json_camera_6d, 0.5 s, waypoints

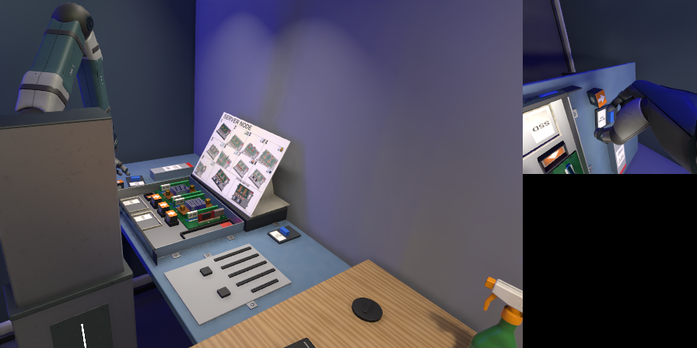R -546 -4 1399, 48 68 55, -77 2 64, 25, tips 16 19 124, 15 74 125, 6 44 74. Base. Camera 1548, 9 -91 -40
{"arm": {"position": [-0.546, -0.004, 1.399], "rotation": [-0.429, 0.730, -0.533, -0.766, 0.019, 0.643], "gripper": 0.025, "thumb": [0.016, 0.019, 0.124], "index": [0.015, 0.074, 0.125], "middle": [0.006, 0.044, 0.074]}, "base": [0.000, 0.000, 0.000]}

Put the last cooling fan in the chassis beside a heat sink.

{"arm": {"position": [-0.584, 0.016, 1.428], "rotation": [-0.640, 0.721, -0.266, -0.669, -0.352, 0.655], "gripper": 0.025, "thumb": [0.016, 0.019, 0.124], "index": [0.015, 0.074, 0.125], "middle": [0.006, 0.044, 0.074]}, "base": [0.000, 0.000, 0.000]}
